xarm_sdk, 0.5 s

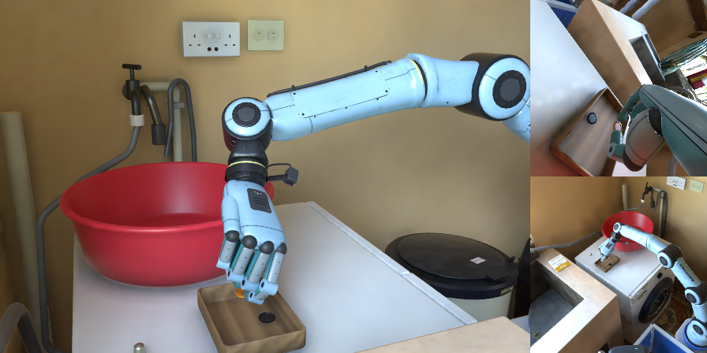R 220 791 52, -3 34 -94, -100 -9 0, 10, tips 21 36 128, 21 73 130, 7 53 78, -12 49 70, -26 48 63. Camera -375 979 422, 90 -33 -29, -35 -94 1
arm.set_servo_cartesian([220.4, 791.4, 52.0, -180.0, 20.1, -85.0])
arm.set_gripper_position(71)
arm.move_thumb(20.6, 35.6, 128.1)
arm.move_index(21.1, 73.2, 129.7)
arm.move_middle(7.4, 52.6, 78.4)
arm.move_ring(-12.2, 49.1, 69.7)
arm.move_little(-25.8, 48.2, 63.2)

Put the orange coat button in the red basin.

arm.set_servo_cartesian([225.0, 792.2, 98.9, -179.8, 20.4, -85.9])
arm.set_gripper_position(0)
arm.move_thumb(20.6, 38.7, 127.0)
arm.move_index(21.1, 70.5, 128.4)
arm.move_middle(7.4, 52.7, 78.5)
arm.move_ring(-12.5, 49.4, 69.3)
arm.move_little(-25.3, 48.2, 63.1)
